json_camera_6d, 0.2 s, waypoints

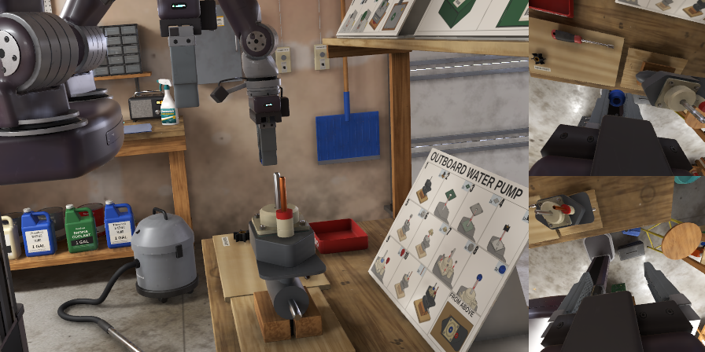R -102 -107 800, 5 97 23, 15 22 -96, 94. L 7 -37 1211, 7 97 22, 14 21 -97, 29. Base. Camera 533, -7 -97 -23
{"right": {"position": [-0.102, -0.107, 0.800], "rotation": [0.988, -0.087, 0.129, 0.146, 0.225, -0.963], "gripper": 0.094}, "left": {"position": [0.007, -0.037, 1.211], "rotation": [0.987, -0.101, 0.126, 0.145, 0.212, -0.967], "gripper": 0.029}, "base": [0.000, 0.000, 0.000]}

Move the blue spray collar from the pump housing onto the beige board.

{"right": {"position": [-0.102, -0.107, 0.800], "rotation": [0.988, -0.087, 0.129, 0.146, 0.224, -0.964], "gripper": 0.094}, "left": {"position": [0.016, 0.076, 1.299], "rotation": [0.988, -0.099, 0.117, 0.136, 0.220, -0.966], "gripper": 0.000}, "base": [0.000, 0.000, 0.000]}
